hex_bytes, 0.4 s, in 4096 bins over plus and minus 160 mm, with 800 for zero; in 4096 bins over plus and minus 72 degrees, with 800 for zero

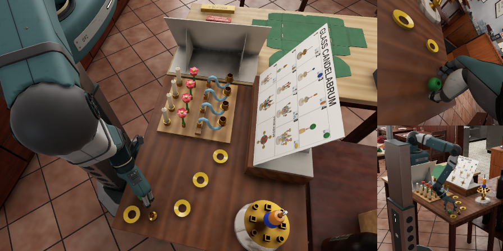R -194 767 194, -14 98 -11, 62 0 -78, 52, tips 15 13 124, 21 80 125, 4 80 126. Base. Camera 799, -4 86 52, 100 5 0

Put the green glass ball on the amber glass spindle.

8107FC86B80080080075C800800800800800800800800800800800800
